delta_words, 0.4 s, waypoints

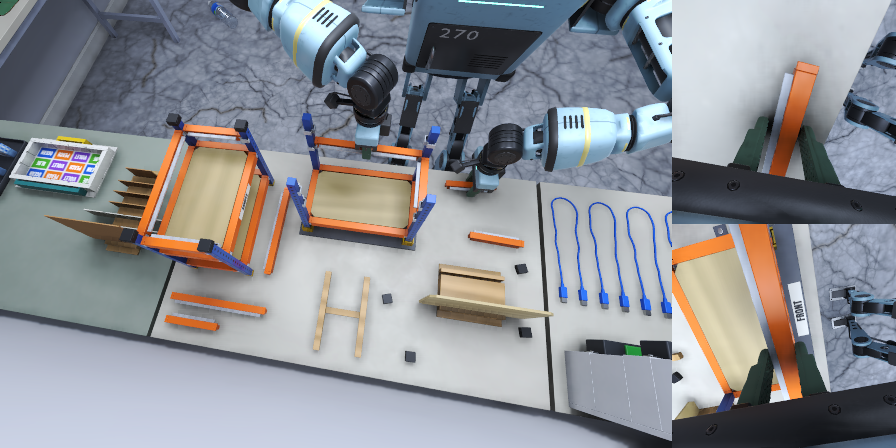R 46 640 425, 0 100 0, 16 0 99, 25. L 353 816 405, 0 100 0, 11 0 99, 36. Base. Camera 834, -4 94 34, 100 5 0

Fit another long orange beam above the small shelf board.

R left 1 down 5 tipaway 0 close 25 L right 0 tipaway 0 B500500500
